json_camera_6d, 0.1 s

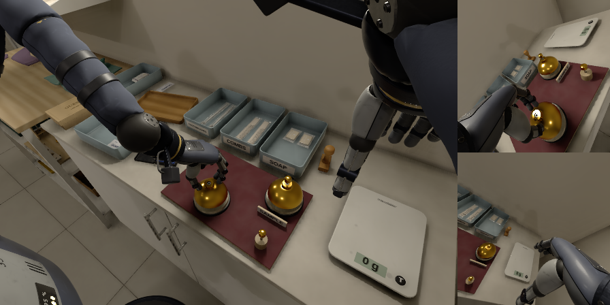R 158 3 270, 5 70 71, 71 -53 46, 96, tips 15 -12 123, 21 106 124, 4 106 125, -13 107 122, -28 104 102. L -49 71 576, 5 70 71, -88 37 -30, 35, tips 15 -22 124, 24 -72 125, 6 -71 125, -10 -40 66, -21 -39 60. Camera 1409, -5 -70 -72
{"right": {"position": [0.158, 0.003, 0.270], "rotation": [-0.701, -0.484, 0.524, 0.711, -0.527, 0.465], "gripper": 0.096, "thumb": [0.015, -0.012, 0.123], "index": [0.021, 0.106, 0.124], "middle": [0.004, 0.106, 0.125], "ring": [-0.013, 0.107, 0.122], "little": [-0.028, 0.104, 0.102]}, "left": {"position": [-0.049, 0.071, 0.576], "rotation": [0.472, 0.613, -0.634, -0.880, 0.368, -0.299], "gripper": 0.035, "thumb": [0.015, -0.022, 0.124], "index": [0.024, -0.072, 0.125], "middle": [0.006, -0.071, 0.125], "ring": [-0.010, -0.040, 0.066], "little": [-0.021, -0.039, 0.060]}}

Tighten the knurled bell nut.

{"right": {"position": [0.160, 0.005, 0.269], "rotation": [-0.700, -0.486, 0.523, 0.712, -0.527, 0.463], "gripper": 0.096, "thumb": [0.015, -0.012, 0.123], "index": [0.021, 0.106, 0.124], "middle": [0.004, 0.106, 0.125], "ring": [-0.013, 0.107, 0.122], "little": [-0.028, 0.104, 0.102]}, "left": {"position": [-0.048, 0.072, 0.575], "rotation": [0.819, 0.378, -0.431, -0.571, 0.606, -0.554], "gripper": 0.034, "thumb": [0.016, -0.022, 0.124], "index": [0.024, -0.071, 0.125], "middle": [0.006, -0.071, 0.125], "ring": [-0.010, -0.040, 0.066], "little": [-0.021, -0.039, 0.060]}}
